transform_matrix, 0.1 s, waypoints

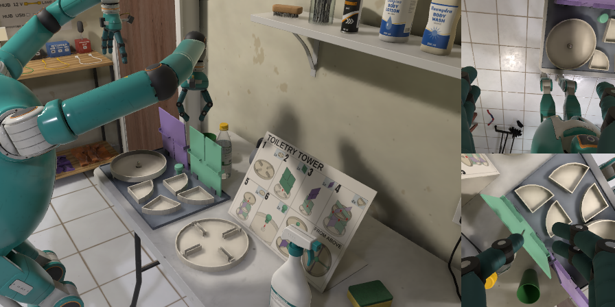R 568 -178 1028, -14 -16 -98, -81 59 2, 31, tips 0 -25 145, 12 23 147, -12 23 147. L 473 186 1163, 0 0 -100, 0 -100 0, 126, tips 0 75 145, 12 -74 147, -12 -74 147. Base. Camera -109 -1228 1571, 55 69 -48, 79 -61 2
right matrix: -0.568 -0.811 -0.144 0.568 -0.795 0.585 -0.159 -0.178 0.213 0.024 -0.977 1.028; gripper: 0.031; thumb: 0.000 -0.025 0.145; index: 0.012 0.023 0.147; middle: -0.012 0.023 0.147
left matrix: 1.000 0.001 -0.003 0.473 0.001 -1.000 0.004 0.186 -0.003 -0.004 -1.000 1.163; gripper: 0.126; thumb: 0.000 0.075 0.145; index: 0.012 -0.074 0.147; middle: -0.012 -0.074 0.147
base: 0.000 0.000 0.000

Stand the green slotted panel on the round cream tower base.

right matrix: -0.226 -0.967 -0.115 0.598 -0.926 0.250 -0.282 -0.158 0.301 0.043 -0.953 1.009; gripper: 0.032; thumb: 0.000 -0.026 0.146; index: 0.012 0.024 0.147; middle: -0.012 0.024 0.147
left matrix: 1.000 0.000 0.000 0.472 0.000 -1.000 -0.001 0.187 0.000 0.001 -1.000 1.164
